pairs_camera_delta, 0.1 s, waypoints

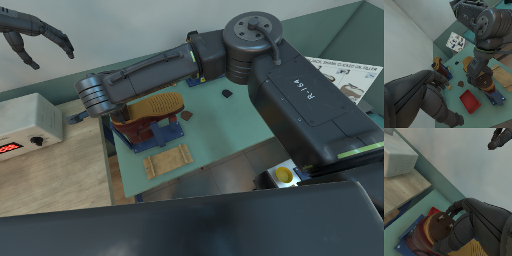R -229 -52 500, -1 47 88, -40 -81 43, 62, tips 13 1 104, 20 76 105, 5 76 105, -9 36 47, -18 35 43. L -339 -167 380, 0 49 87, -84 47 -26, 66, tips 13 0 105, 18 -79 105, 3 -79 105, -10 -79 102, -23 -79 90. Base. Head -5 61. Camera 661, 0 -49 -87

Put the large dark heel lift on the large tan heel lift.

R: position x=+0 y=+0 z=+0 grip=+13 thumb thumb_x=+0 thumb_y=-5 thumb_z=+0 index index_x=+0 index_y=+6 index_z=+0 middle middle_x=+0 middle_y=+8 middle_z=+0 ring ring_x=+0 ring_y=-1 ring_z=+4 little little_x=+0 little_y=-1 little_z=+3 | L: position x=+0 y=+0 z=+0 rotation rx=+0.1 ry=+0.5 rz=+0.1 grip=-1 thumb thumb_x=+0 thumb_y=+1 thumb_z=+0 index index_x=+0 index_y=-1 index_z=+0 middle middle_x=+0 middle_y=+0 middle_z=+0 ring ring_x=+0 ring_y=+0 ring_z=+0 little little_x=+0 little_y=-1 little_z=-1 | base forward=+0 left=+0 turn_left=+0.0 | head pan=+0.2 tilt=-0.4
